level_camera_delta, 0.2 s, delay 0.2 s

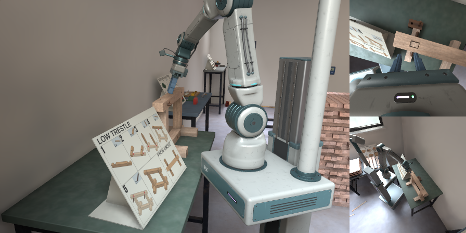R -20 209 1197, -33 94 -3, -11 0 99, 33. Base. Camera 526, 0 27 96, 100 0 0

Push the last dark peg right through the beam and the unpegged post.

R413493503514458454503 B500500500
